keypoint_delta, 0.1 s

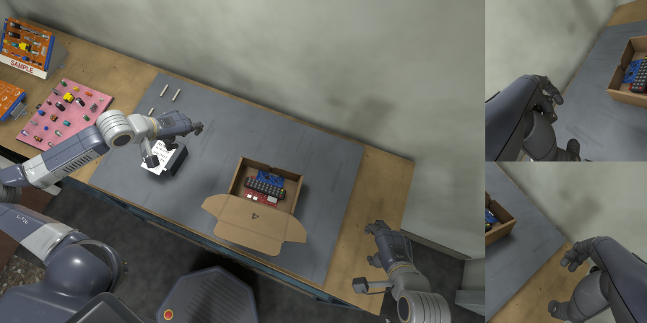R 332 816 102, 2 99 14, 11 -14 98, 52, tips 15 13 125, 24 80 125, 7 80 125, -10 41 66, -22 39 60. L -161 815 401, 12 99 8, -83 14 -53, 36, tips 15 -12 112, 15 -82 113, 6 -43 74, -10 -41 66, -21 -39 60. Base. Camera 1949, 0 93 38, 100 0 0

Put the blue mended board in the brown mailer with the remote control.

R501501501500498504499500495t500500500i500500500m500500500r500500500l500500500 L501501501496500497503498502t500499500i500499500m500500500r500500500l499500499 B509464560
